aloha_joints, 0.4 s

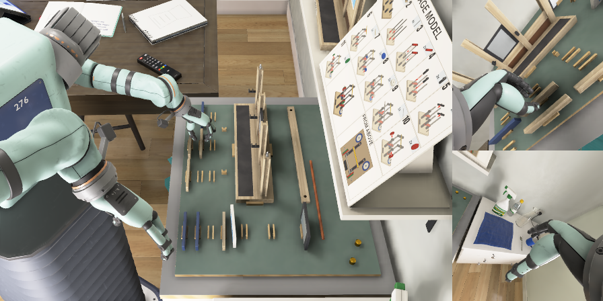R joints 120 55 -88 117 -124 91 -117, 430 -55 454, 0 0 -100, 100 0 0, 81, tips 13 -10 103, 18 89 104, 3 90 105. L joints -42 18 20 124 37 -60 35, 175 464 49, 0 0 -100, -85 -52 0, 21, tips 13 -22 105, 17 -56 105, 3 -56 105. Torso joints 340. Base. Camera 746 -316 1106, -34 56 -76, 85 53 0
[-0.735, 0.315, 0.357, 2.166, 0.639, -1.048, 0.602, 0.26, 0.013, -0.022, 0.105, 0.017, -0.056, 0.105, 0.003, -0.056, 0.105, 2.099, 0.952, -1.543, 2.042, -2.169, 1.594, -2.036, 1.00, 0.013, -0.010, 0.103, 0.018, 0.089, 0.104, 0.003, 0.090, 0.105, 0.340, 0.000, 0.000, 0.000]

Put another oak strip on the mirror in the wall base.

[-0.715, 0.301, 0.336, 2.107, 0.603, -0.995, 0.574, 0.05, 0.013, -0.032, 0.105, 0.018, -0.048, 0.105, 0.003, -0.047, 0.105, 2.099, 0.952, -1.543, 2.043, -2.169, 1.594, -2.036, 1.00, 0.013, -0.010, 0.103, 0.018, 0.089, 0.104, 0.003, 0.090, 0.105, 0.340, 0.000, 0.000, 0.000]
